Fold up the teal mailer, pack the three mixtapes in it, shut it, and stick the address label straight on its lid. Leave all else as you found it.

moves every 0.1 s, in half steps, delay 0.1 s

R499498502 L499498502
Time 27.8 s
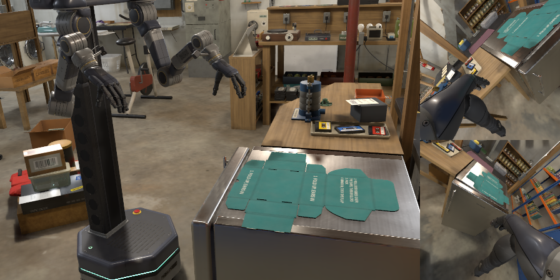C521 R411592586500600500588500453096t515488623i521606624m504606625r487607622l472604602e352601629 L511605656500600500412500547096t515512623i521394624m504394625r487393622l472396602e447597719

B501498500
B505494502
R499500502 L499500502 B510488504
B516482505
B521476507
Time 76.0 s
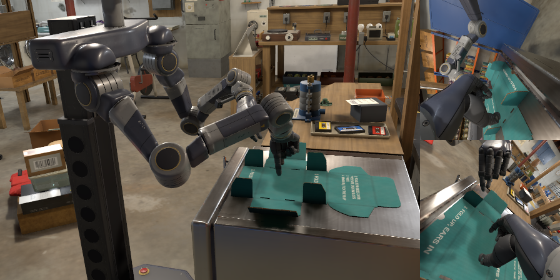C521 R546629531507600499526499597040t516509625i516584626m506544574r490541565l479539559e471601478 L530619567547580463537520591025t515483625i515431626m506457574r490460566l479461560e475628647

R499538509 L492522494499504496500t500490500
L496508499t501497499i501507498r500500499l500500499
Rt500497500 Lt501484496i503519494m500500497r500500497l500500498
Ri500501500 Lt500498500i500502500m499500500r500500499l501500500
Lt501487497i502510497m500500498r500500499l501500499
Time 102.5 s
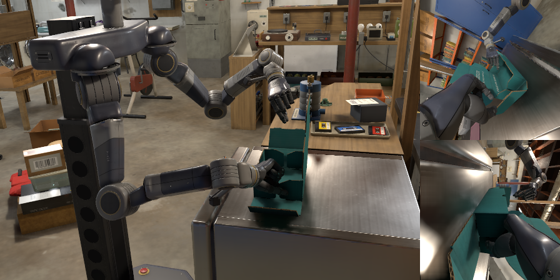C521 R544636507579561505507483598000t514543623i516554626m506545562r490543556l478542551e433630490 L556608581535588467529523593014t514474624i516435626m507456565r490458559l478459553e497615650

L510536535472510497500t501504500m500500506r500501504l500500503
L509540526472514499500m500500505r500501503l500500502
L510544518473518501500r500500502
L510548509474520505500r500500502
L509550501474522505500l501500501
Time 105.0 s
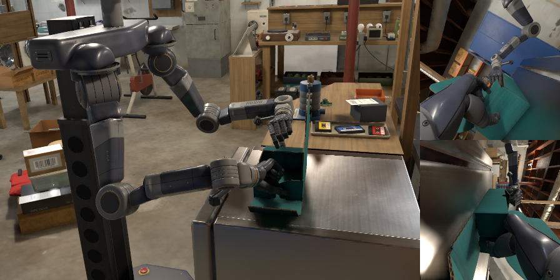C521 R544636507579561505507483598000t513543623i516554626m506545562r490543556l478542551e433630490 L549626558508570429541563566032t515485624i515421626m507456574r490460566l478460559e492623637

L500508487535486490500
L499510490535486490500
L499512490533488491500i500501500
L500512487533488491500
L500512487535488490500
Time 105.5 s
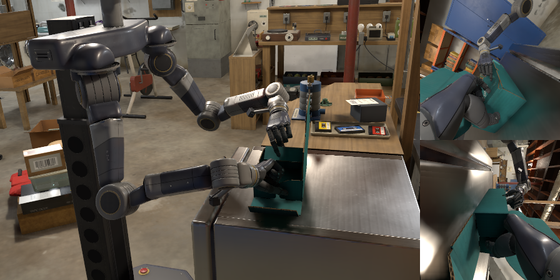C521 R544636507579561505507483598000t513543623i516554626m506545562r490543556l478542551e433630490 L550629556521587456536535587032t515485624i515420625m507456574r490460566l478460559e493621639

L501512489533488491500i500502501
L501512491527488493500
L501506496518494496500
hold
L500502500500500500500
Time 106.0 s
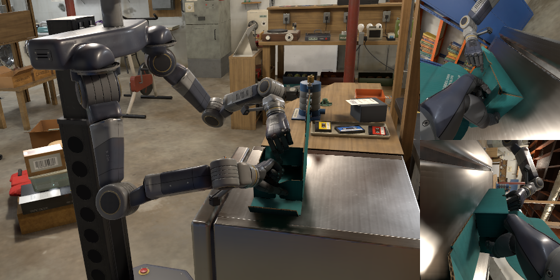C521 R544636507579561505507483598000t513543623i516554626m506545562r490543556l478542551e433630490 L550632555531594483528508596031t515485624i515422626m507456574r490460566l478460559e499618638

hold
hold
hold
L501498504492502503500t500496500
Rt506529485i507467481 L503494509484506503500t500495500
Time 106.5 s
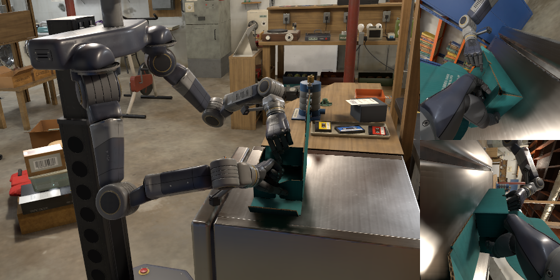C521 R544636507579561505507483598000t513543623i516554626m506545562r490543556l478542551e433630490 L550632555531594483528508596031t515485624i515422626m507456574r490460566l478460559e499618638

L504494511482508504500i500506499
L504496511482508504500t500494500i501509499m500500498r500500498l501500499
L503498508487506505500i501510499
L504500507491504503500t500494499i501508499m500500497r500500497l501500498
L504500505492502503500t500494499i501508499e496502508
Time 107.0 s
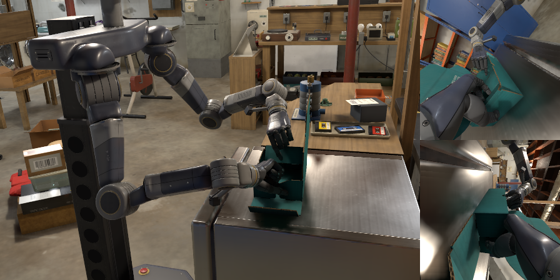C521 R544636507579561505507483598000t514543623i516554626m506545562r490543556l478542551e433630490 L551630557525591467533524591025t515481624i515425625m507456573r490460565l479460558e495620639

L502500506492502503500l500500499
L503500508492504503500i500508499r500499499
L502502506494502502500
L501504502506498498500i501508499
L500504500517494494500
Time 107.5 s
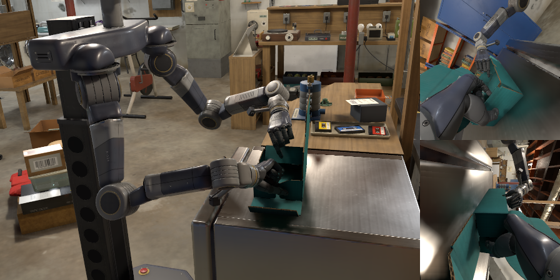C521 R544636507579561505507483598000t514543623i516554626m506545562r490543556l478542551e433630490 L551630558523589460535531588020t515476624i515427625m507456571r490459563l479460557e494621640

L499504498523492494500
L499506498523490494500t500498500i501507499
L502508499521492495500
L503510501518494496500
L503510501516494497500
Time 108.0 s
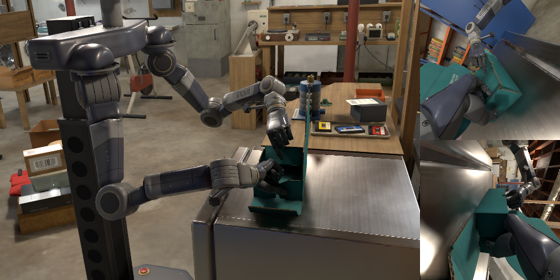C521 R544636507579561505507483598000t514543623i516554626m506545562r490543556l478542551e433630490 L551630558529593477530514594018t515475624i515427625m507456571r490459563l479460557e497618640

L503508501516494497500
L503506501516494497500
L502504499513494495500
Lt500498500i500508499
Lt500497500
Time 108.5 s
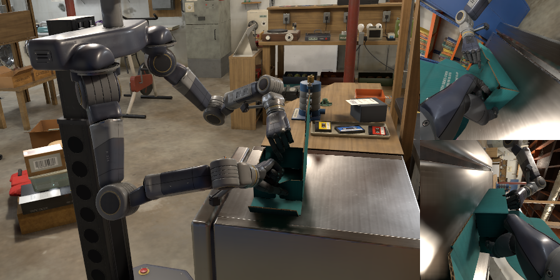C521 R544636507579561505507483598000t514543623i516554626m506545562r490543556l478542551e433630490 L551632558533594490526501597016t516474623i515429625m507456571r490459563l479460557e500616639

R500500500500500500500 L500500500500500500500
Lt500497500i501507499
Lt500497499i501507499
Lt500495499i501506499m500500499
Lt500494499i501507499r500500499l500500499
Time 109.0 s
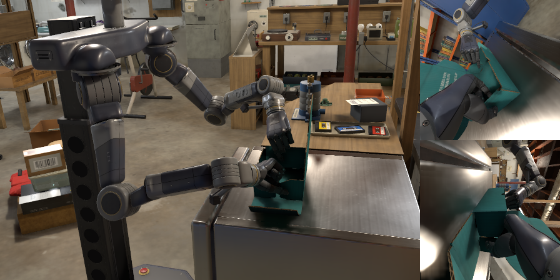C521 R544636507579562505507483598000t513543623i516554626m506545562r490543556l478542551e434630490 L551632558533594491526501597012t516472624i516434625m507456571r490459563l479460557e500616639

Lt500493498i501508498
Lt500491498i501510498m500500499
Lt501490497i501511497r500500499l500500499
Lt501489497i501511497m500500499
R496512501 Lt501487497i502512497m500500499
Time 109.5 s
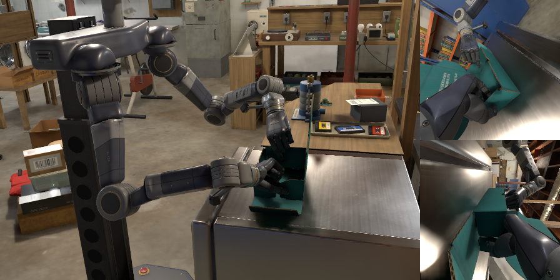C521 R544636507579561505507483598000t513543623i516554626m506545562r490543556l478542551e433630490 L551632558533594491526501597009t516470623i516436625m507457569r490459562l479460556e500617639

R495520504 L499498503t501486496i502513496r500499499l500499499
R497522503 Lt501485496i502514496m500500499
R497522503 Lt501484495i502516495r499499499
Lt501483495i502517495m500499499l501500499
L500500500t502482494i503518494m500499499r500500499
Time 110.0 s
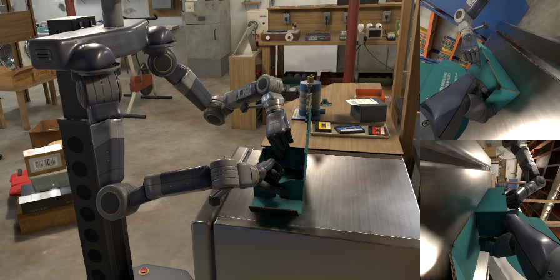C521 R544636507579561505508482598000t513543623i516554626m506545562r490543556l478542551e433630490 L551632559533594491526501597007t516468623i515437625m507457568r490458560l478459555e500616639

Lt502481493i503519493m500499499
Lt502479493i504521493m500500499r500500499l500500499
Lt502478492i504522492m500500499r500499499
hold
Lt502476491i503523490m500500499r500499499
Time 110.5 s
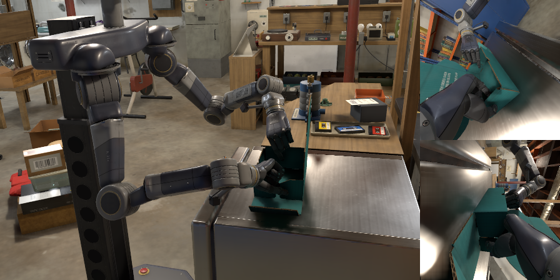C521 R544636507579561505508482598000t513543623i516554626m506545562r490543556l478542551e433630490 L551632559533594491526501597006t516468624i517438625m507456566r490458559l478459553e500616639

L498500501498502501500i503524490m500500499r500500499l500499499
L499500504487506505500m500500498r500500498
L500500506475510507500t502478492i503522491m500499498l500499498
L500500506471512508500t501480492i501521491r499499498
L500500506469512509500t501482493i500520492m500499499
